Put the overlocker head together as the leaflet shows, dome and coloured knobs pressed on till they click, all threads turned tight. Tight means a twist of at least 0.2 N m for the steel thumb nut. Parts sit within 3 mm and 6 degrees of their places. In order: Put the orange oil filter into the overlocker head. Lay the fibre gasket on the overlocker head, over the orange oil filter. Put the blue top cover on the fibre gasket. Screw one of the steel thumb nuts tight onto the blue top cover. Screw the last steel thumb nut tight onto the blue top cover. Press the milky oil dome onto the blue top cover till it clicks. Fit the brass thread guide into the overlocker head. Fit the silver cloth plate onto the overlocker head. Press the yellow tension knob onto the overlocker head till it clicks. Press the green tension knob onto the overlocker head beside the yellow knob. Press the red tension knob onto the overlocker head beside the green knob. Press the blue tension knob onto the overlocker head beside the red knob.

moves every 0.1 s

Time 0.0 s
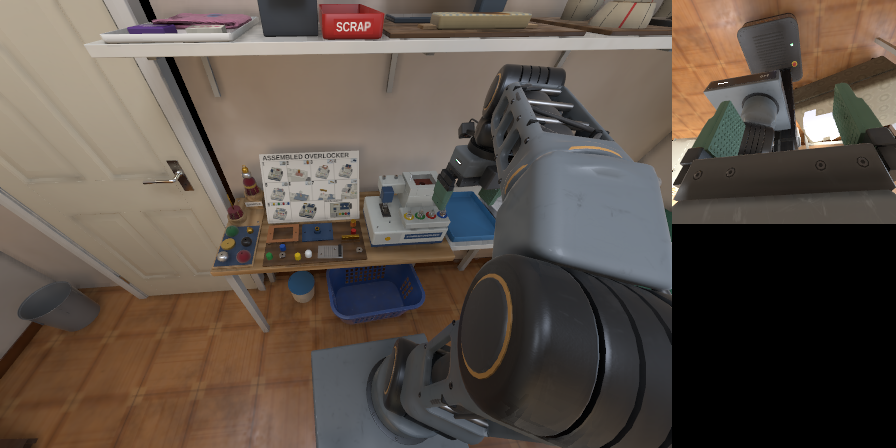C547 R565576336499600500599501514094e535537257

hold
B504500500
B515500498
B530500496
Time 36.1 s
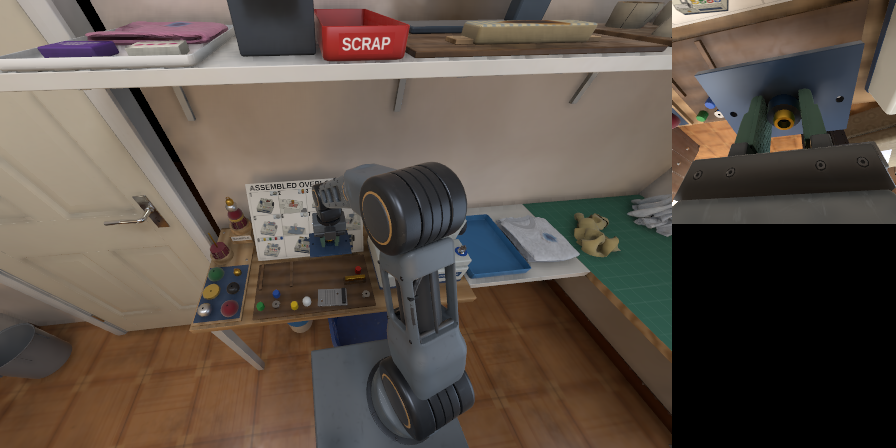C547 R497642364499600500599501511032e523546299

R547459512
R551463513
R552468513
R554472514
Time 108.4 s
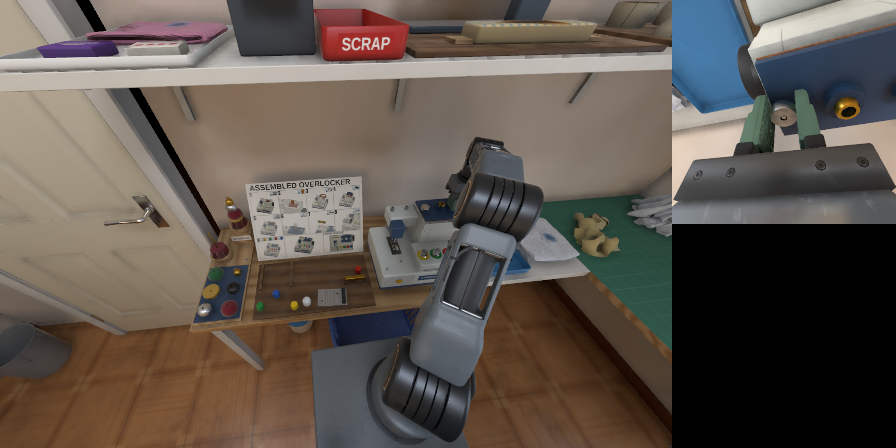C547 R601628388499600500400499506025e563560314

R500500500501535499500
R500500500500513499500
hold
hold
R500500500500499499510
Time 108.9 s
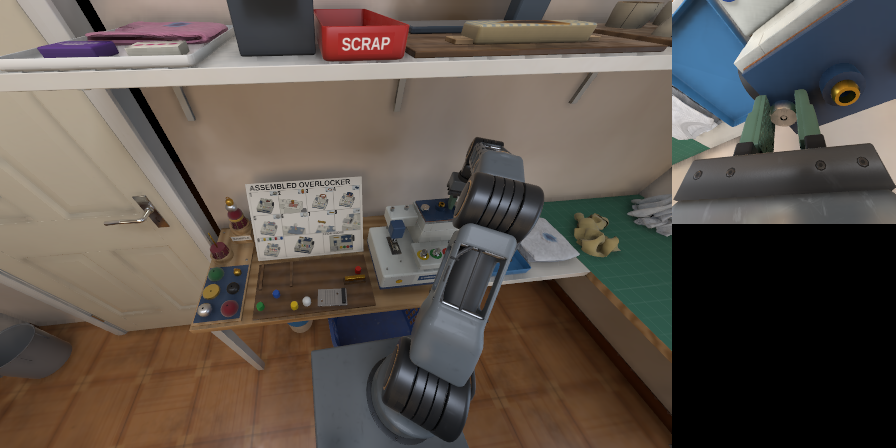C547 R601628388500600500404500526025e563560314

R500500500500497499500
R500500500500491500500
R500500500499483500500
R500500500499466500500
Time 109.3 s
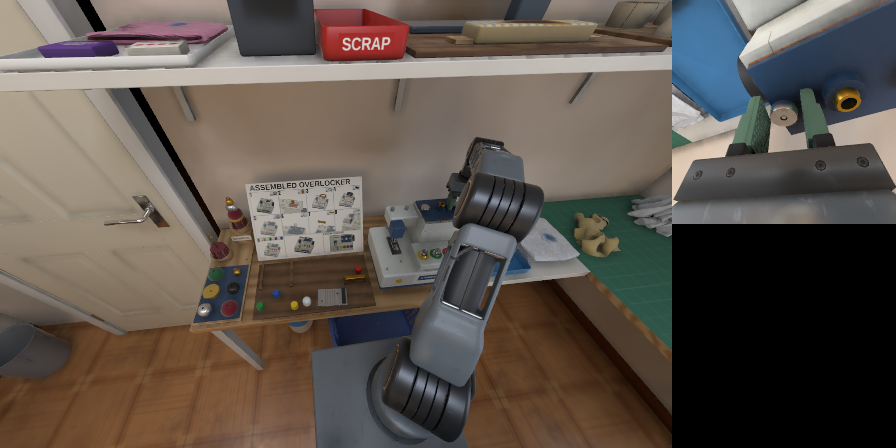C547 R601628388500600500400500507035e563560314

R499500500500450500500
R500500500500442500500
R500500500500440500500
R500500500500441500500
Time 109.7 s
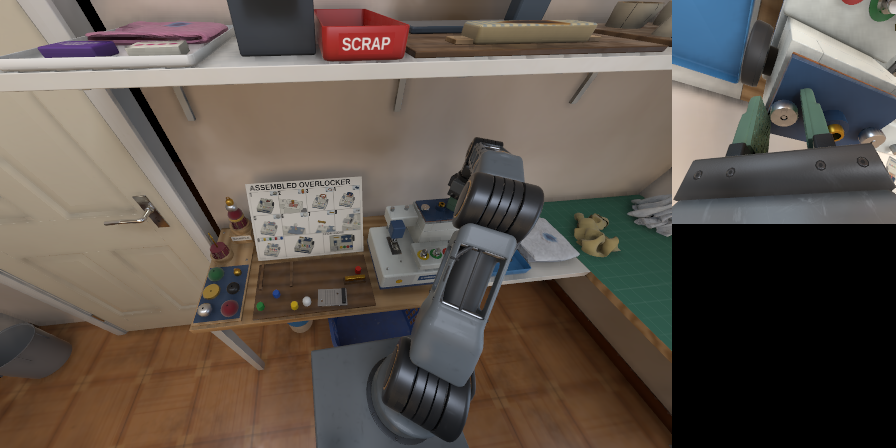C547 R601628388500600500429500429035e563560314

R500500500500441500500
R500500500499441500500
R500500500499441500500
R500500500499442500500
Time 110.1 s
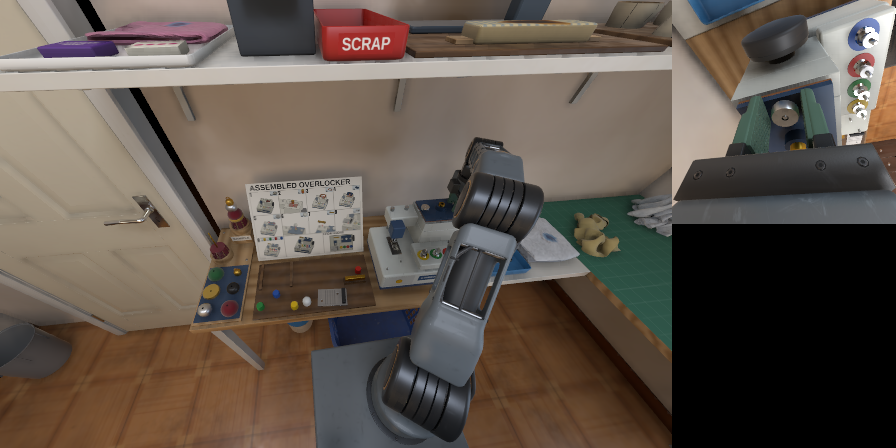C547 R600628388500600500509500400035e563560314

R500500500500441500500
R500500500500440500500
R500500500499441500500
R500500500499441500500
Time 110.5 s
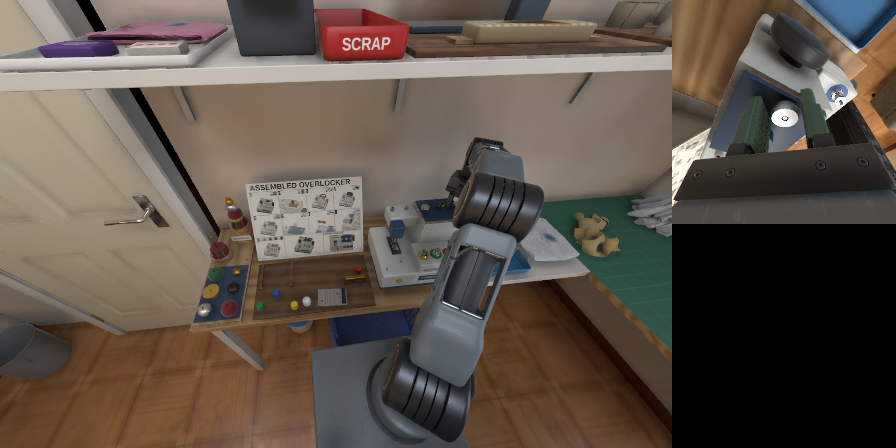C547 R601628388500600500583500444035e563560314

R500500500499441500500
R500500500499441500500
R500499500499441501500
R500500500500441501500
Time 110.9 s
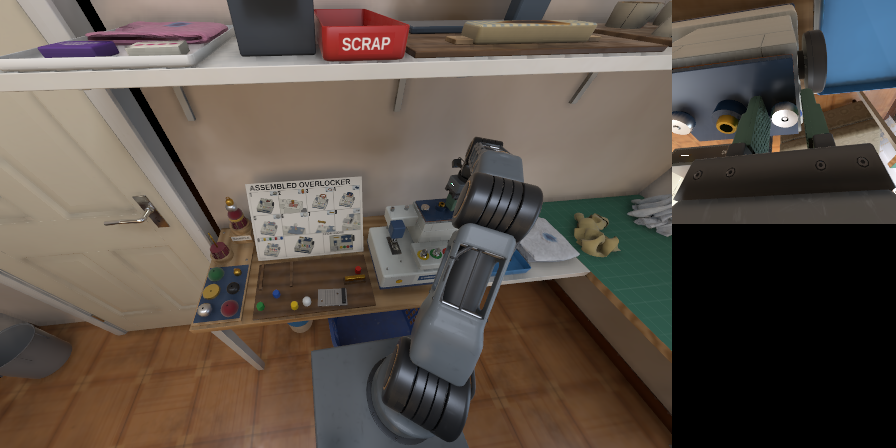C547 R601628388500600500596501528035e563560314

R500500500500441500500
R500500500500441500500
R500500500499440500500
R501500500499441500500
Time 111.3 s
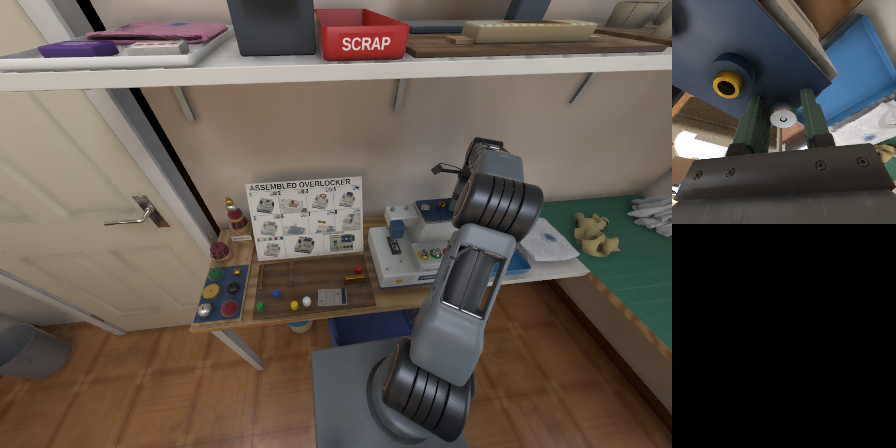C547 R601628388500600499540500592035e563560314

R500500500500441500500
R500500500500441500500
R500499500500440500500
R500500500499440500500
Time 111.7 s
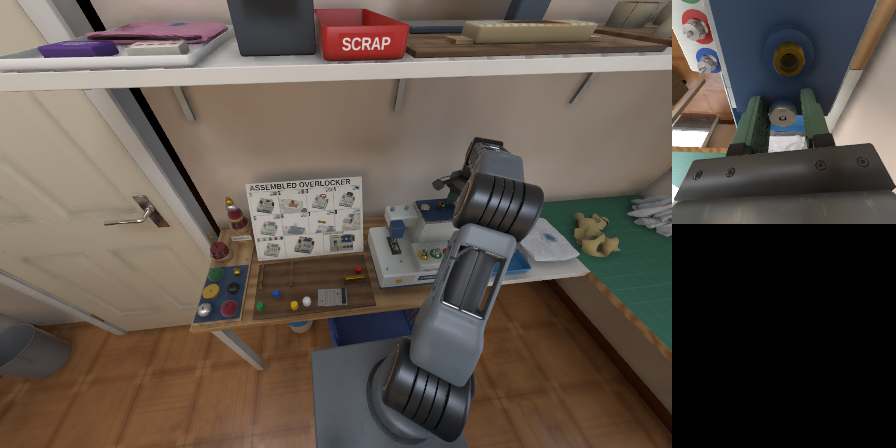C547 R601627388500600500455500589035e563560314

R500500500499445500465
R500500500500466500500
R500500500500490500500
R500500500500507500500
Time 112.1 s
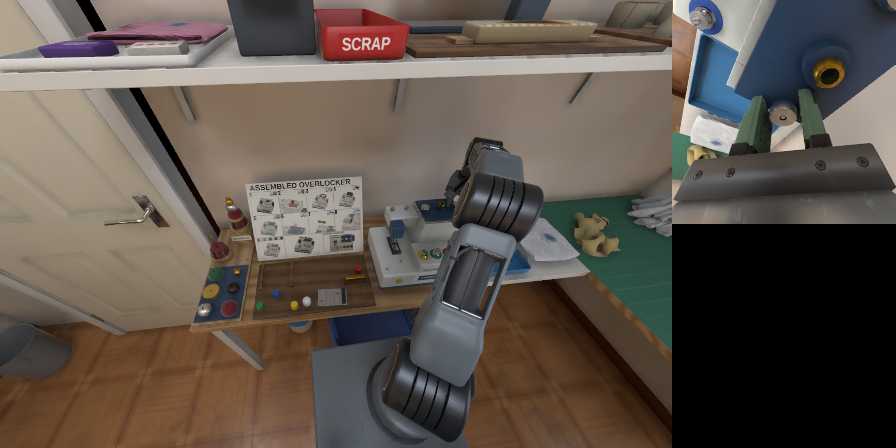C547 R601628388501600500424501565027e563560314

R500500500500518500500
R499500500501535500500
R499500500501550500500
R499500500501558500500
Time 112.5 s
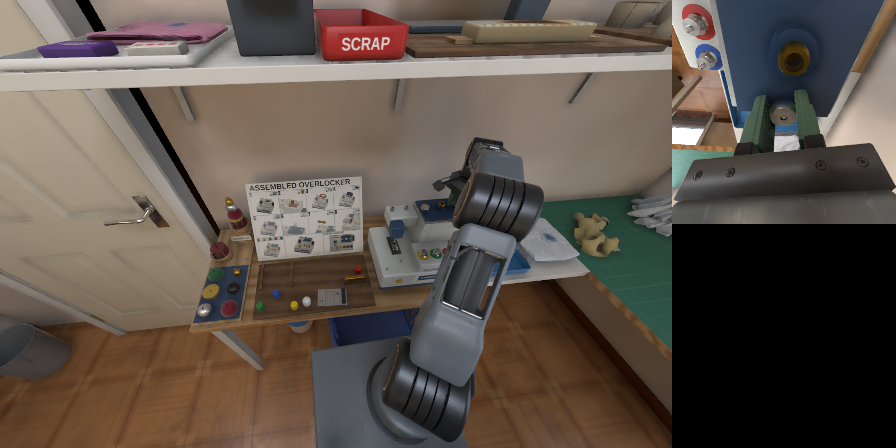C547 R601628388501600500472500596024e563560314

R499500500501560500500
R499500501501560500500
R499500501501559500500
R499500501501559500500
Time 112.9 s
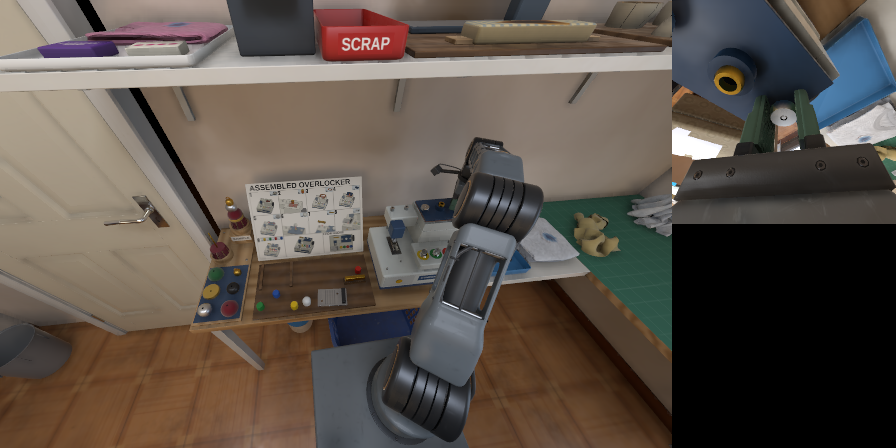C547 R601628388500600499556500583024e563560314

R499500501501560500500
R499500501501559500500
R499500501501559499500
R500500501501560499500
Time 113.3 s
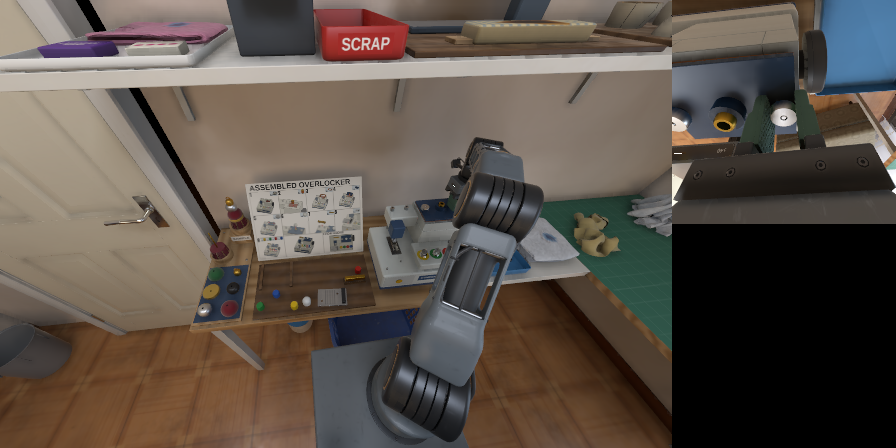C547 R601628388500600500600500509024e563560314

R500500501501559499500
R500500501501559499500
R500500502501560500500
R500500502501559500500
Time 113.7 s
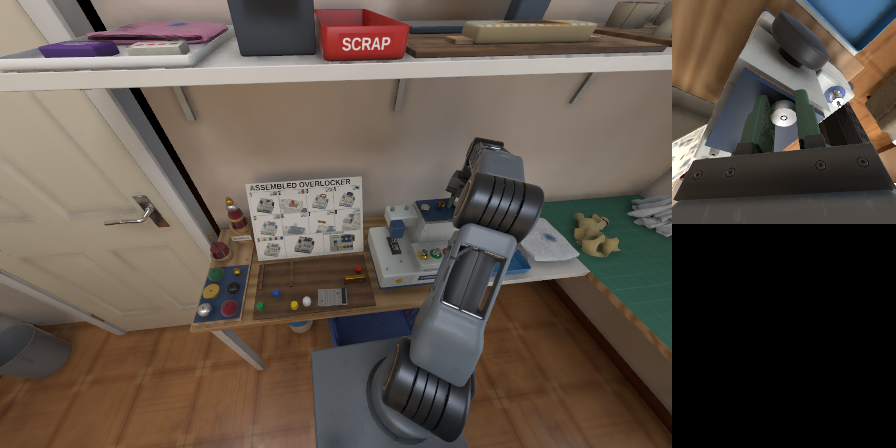C547 R601628388500600500571500429024e563560314

R500500501501560500500
R500500501501559499500
R500500501501559499500
R500500501501559500500
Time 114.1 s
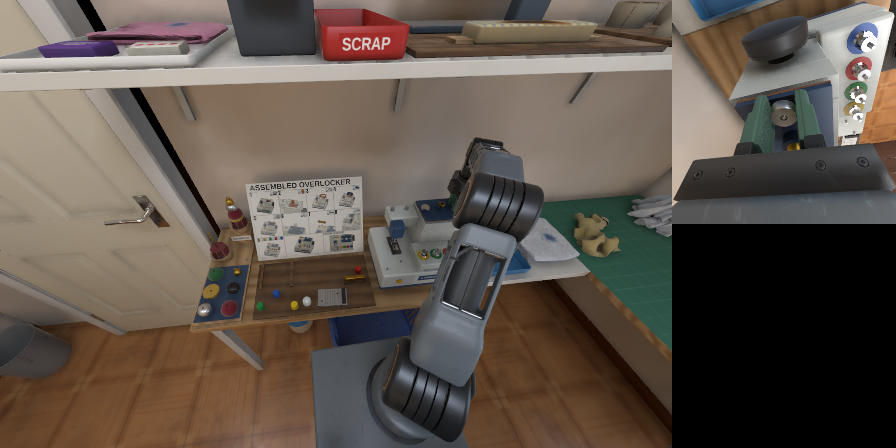C547 R601628388500600500491500400024e563560314

R500500501501560500500
R500500501501559500500
R500500501501559499500
R500500501501560499500
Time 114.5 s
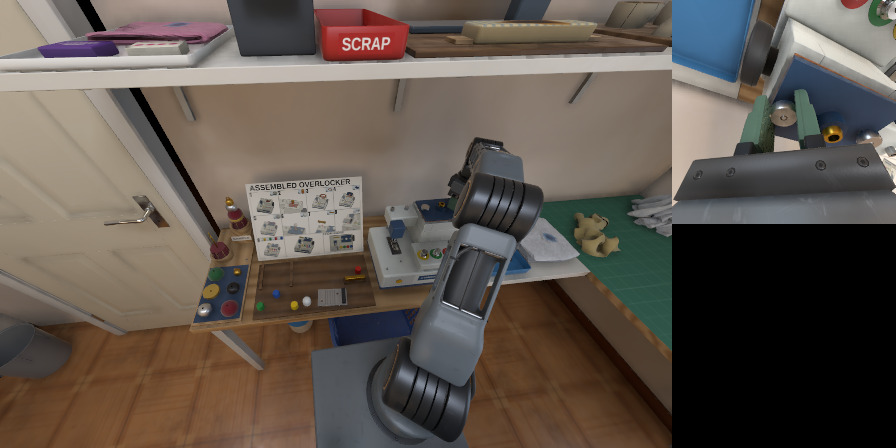C547 R601628388500600500417500444024e563560314

R500500501501559499500
R500501500501559499500
R500501500501555499500
R500500500500535499500
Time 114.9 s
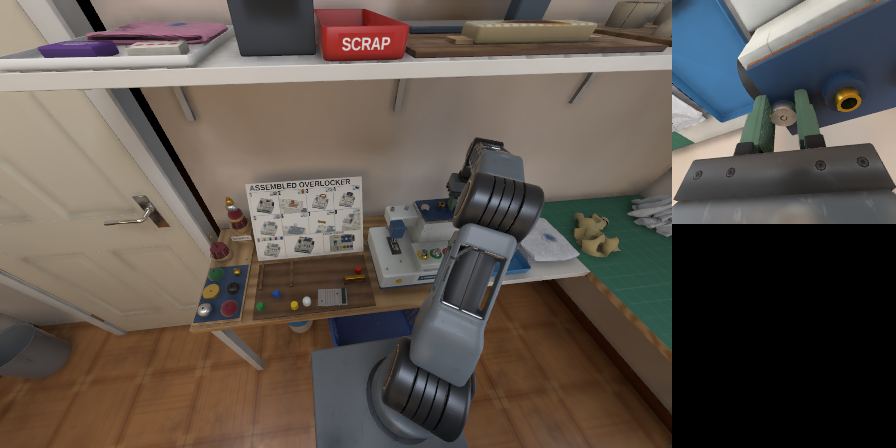C547 R601628388500600500402500522024e563560314

hold
R500500500500502500500
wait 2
R500500500500499500510
R500500500500497500500
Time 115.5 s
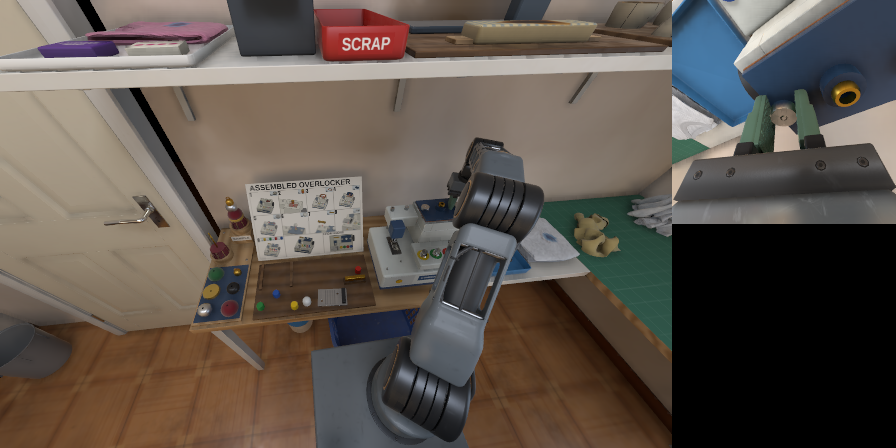C547 R601628388500600500403500526024e563560314

R500500500500491500500
R499500500500483500500
R499500500500466500500
R500500500500450500500
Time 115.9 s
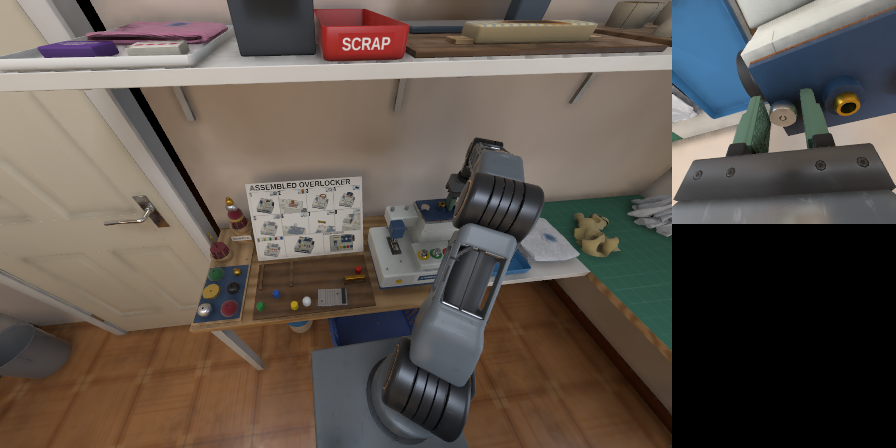C547 R600628388500600500400500498034e563560314

R501500500499442500500
R500500500499442500500
R500500500500441500500
R500500500500441500500
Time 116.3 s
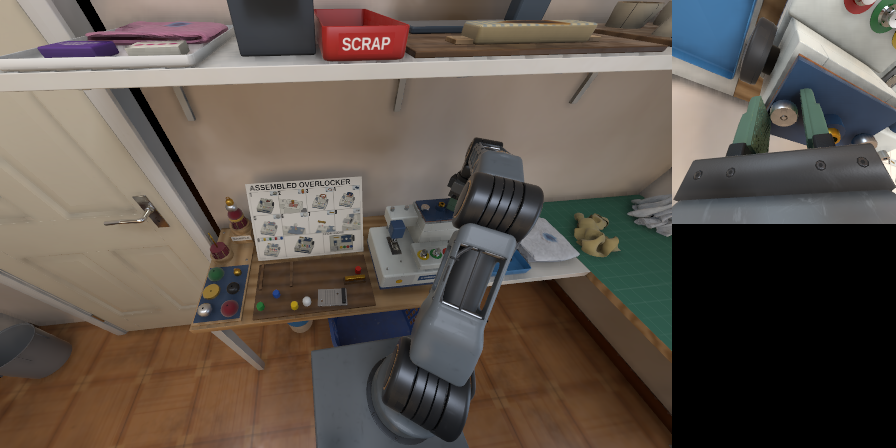C547 R601628388500600500437500423034e563560314

R500500500500441500500
R500500500499441500500
R500500500499442500500
R500500500499441500500
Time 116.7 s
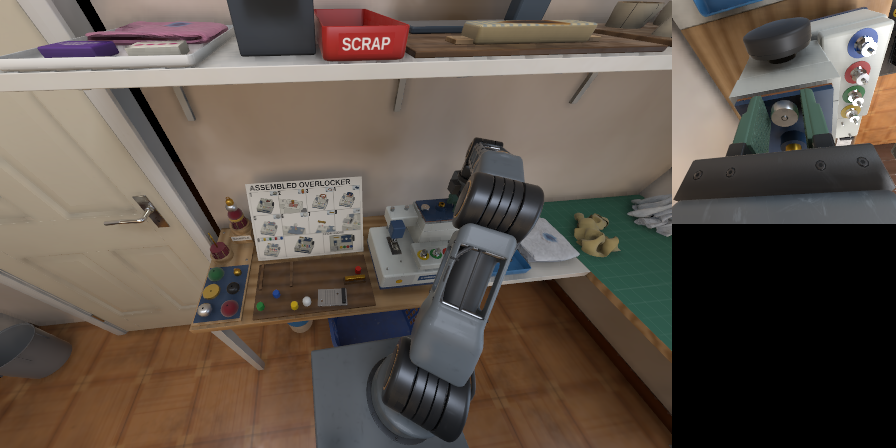C547 R601628388500600500518500402034e563560314

R500500500500441500500
R500500500500441501500
R500500500499442500500
R500500500499442500500
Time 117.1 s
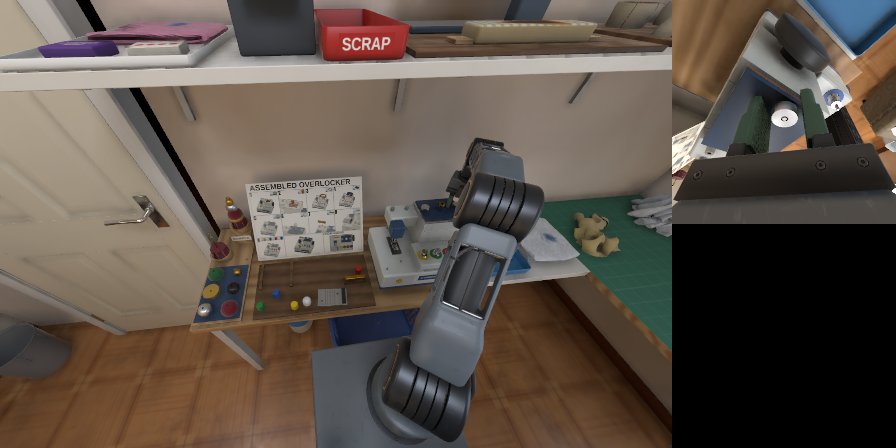C547 R601628388500600500587500451034e563560314

R500500500500442500500
R500500500500441500500
R500500500499441500500
R500500500499441500500
